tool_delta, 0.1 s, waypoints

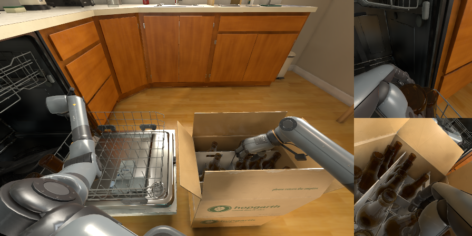R 313 541 330, 1 100 5, -100 0 9, 31, tips 17 23 123, 26 70 125, 6 71 124, -13 40 66. L -588 506 616, 15 82 55, 98 -6 -19, 48, tips 16 -12 123, 26 -74 125, 6 -79 125, -14 -43 56. Base. Head 24 42. Camera 995, 0 67 74, 100 0 0

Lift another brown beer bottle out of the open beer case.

R500500500499500500495t500503500i500496500m500497500r500500500 L490498513502504502486t503466492i498518495m500518495r500500500 E499501
